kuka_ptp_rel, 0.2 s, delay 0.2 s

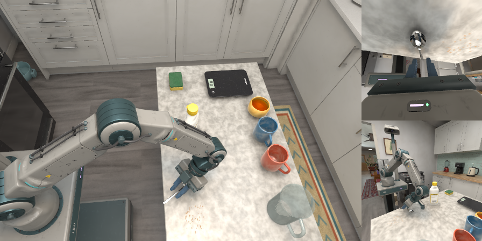R joints -17 57 -11 81 -6 82 159, 524 28 35, -58 -35 -74, 52 -86 0, 24. Torso joints 579. Camera 490 -231 933, 8 53 -84, 99 -10 3

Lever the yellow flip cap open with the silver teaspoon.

PTP_REL {A1 -0.04, A2 0.32, A3 0.02, A4 -0.17, A5 0.07, A6 -0.12, A7 0.07}
